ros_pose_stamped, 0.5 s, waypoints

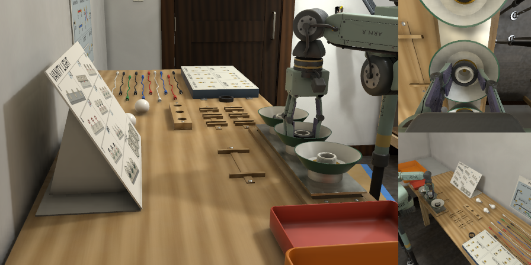R 536 124 927, 0 0 -100, -99 14 0, 53. Base. Camera 1029 1040 1253, -24 -92 -31, -97 25 1
pose: {position: {x: 0.5355, y: 0.1238, z: 0.9271}, orientation: {x: 0.656, y: -0.755, z: 0.000, w: 0.002}}
gripper: {position: 0.0526}
base: {forward: 0.0000, left: 0.0000, turn_left: 0.000}

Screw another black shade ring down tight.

pose: {position: {x: 0.5364, y: 0.1246, z: 0.9259}, orientation: {x: 0.119, y: -0.993, z: -0.001, w: 0.002}}
gripper: {position: 0.0455}
base: {forward: 0.0002, left: 0.0000, turn_left: 0.000}
